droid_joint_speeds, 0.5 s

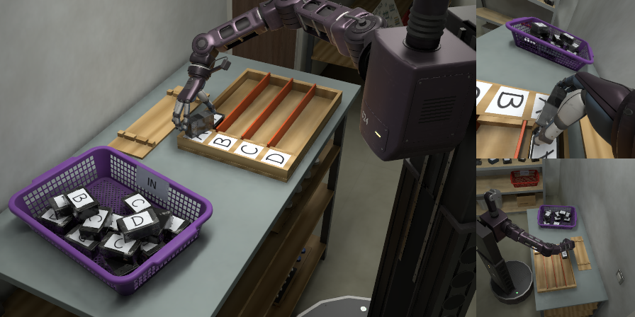R joints 64 81 -91 73 141 -53 -59, 411 -420 84, -18 29 -94, 86 51 -1, 81, tips 13 -17 100, 17 92 103, 3 96 102, -11 96 99, -24 93 82. Torso joints 728. Base. Camera 606 836 924, -19 -77 -61, -97 23 1

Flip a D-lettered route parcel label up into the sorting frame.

[-0.02, 0.03, 0.00, 0.05, 0.00, 0.08, 0.06, 0.00, -0.002, 0.008, 0.005, 0.002, -0.014, 0.009, 0.000, -0.020, 0.006, 0.000, -0.019, 0.006, 0.000, -0.013, 0.010, 0.000, 0.000, 0.000, 0.000]
